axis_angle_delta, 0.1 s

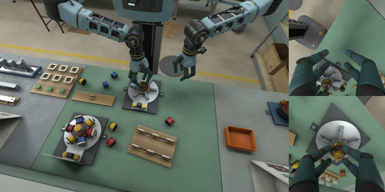R 412 52 85, 18 14 -97, -60 80 0, 25, tips 19 -21 131, 19 20 131, -19 21 131, -19 -21 131. L 352 244 117, 0 0 -100, 82 58 0, 38, tips 19 27 131, 19 -27 131, -19 -27 131, -19 27 131. Base. Camera 839 146 647, -52 -10 -85, -19 98 0

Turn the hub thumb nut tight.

right position: 4.4 3.3 -0.1; rotation: -0.57 0.80 -0.21 0.5; gripper: 2.5; thumb: 0.0 0.1 -0.1; index: 0.0 0.0 0.0; middle: 0.0 -0.1 0.0; ring: 0.0 0.0 0.0
left position: 0.1 0.1 0.0; rotation: -0.65 0.75 0.08 0.1; gripper: 3.9; thumb: 0.0 0.0 0.0; index: 0.0 0.0 0.0; middle: 0.0 0.0 0.0; ring: 0.0 0.0 0.0
base: 0.0 0.0 0.0
